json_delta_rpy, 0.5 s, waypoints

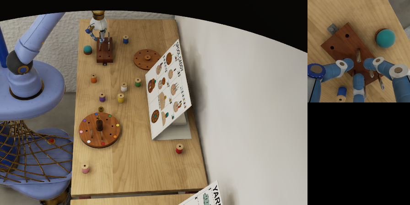R 393 354 117, 0 1 -100, -40 92 1, 20, tips 0 -18 146, 15 9 147, -16 9 146. Base. Camera 482 -1202 1512, 10 62 -78, 100 -7 7

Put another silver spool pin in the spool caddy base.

{"arm": {"position": {"x": -0.3, "y": -0.9, "z": -18.6}, "rotation": {"roll": 0.3, "pitch": -0.2, "yaw": 0.0}, "thumb": {"thumb_x": 0.0, "thumb_y": -0.1, "thumb_z": 0.0}, "index": {"index_x": -0.3, "index_y": 0.7, "index_z": 0.0}, "middle": {"middle_x": -0.1, "middle_y": 0.0, "middle_z": 0.0}}, "base": {"forward": 0.2, "left": 0.0, "turn_left": 0.0}}
